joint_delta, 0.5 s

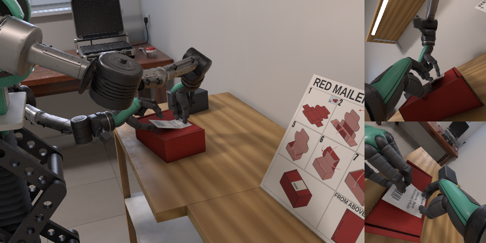R joints 65 21 -73 69 94 -64 -59, 506 19 88, 0 1 -100, -10 100 1, 26, tips 15 27 124, 23 68 125, 6 68 125, -10 40 66, -21 39 60. L joints 0 9 -57 100 -92 -70 91, 420 0 104, 81 19 -56, -55 -13 -83, 19, tips 15 -28 124, 24 -62 125, 6 -62 125, -10 -41 63, -21 -39 56. Torso joints 306. Base. Camera 178 -1133 543, 25 90 -36, 95 -30 -8

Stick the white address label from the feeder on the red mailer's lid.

R496499500494501501494502t499499500i500500500m501502501r499500500l500500500 L500500500501501500499498t501498500i499500500m500500500r500500503l500500503 B500500500
